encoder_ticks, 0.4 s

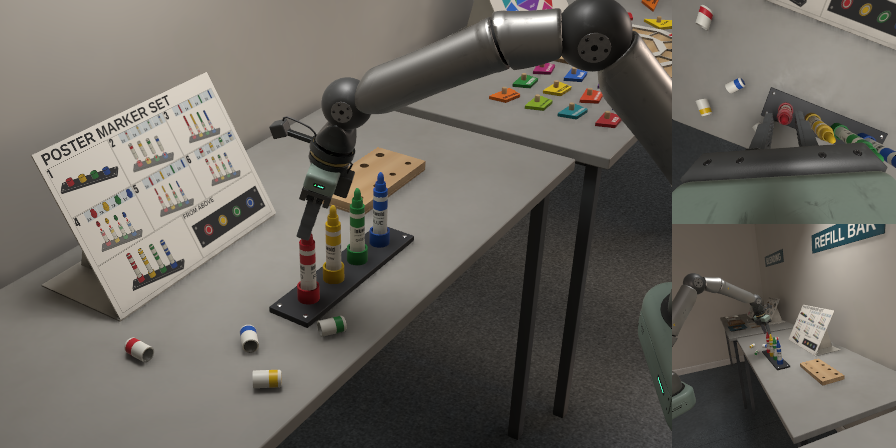R joints 0 34 -8 83 8 46 -5, 684 -56 934, 30 -2 -95, -9 -100 -1, 30. Torso joints 430. Base. Camera 529 1259 1712, 7 -86 -51, -100 -7 -1
2043,2433,1953,2997,2134,2571,1988,30,430,0,0,2048

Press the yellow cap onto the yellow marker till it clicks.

2042,2414,1953,2981,2130,2599,1988,52,430,0,0,2048
